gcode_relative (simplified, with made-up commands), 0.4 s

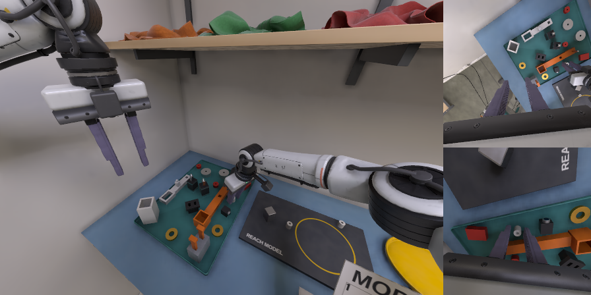R 556 112 23, 13 21 -97, -84 54 0, 32. L 334 300 324, 0 0 -100, 84 -54 0, 40. Base. Camera 155 29 530, 80 27 -54, 32 -95 0

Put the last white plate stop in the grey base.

T1 G91 G1 X-0.4 Y0.2 Z-0.4 A0.0 B0.0 C0.0 S0.0
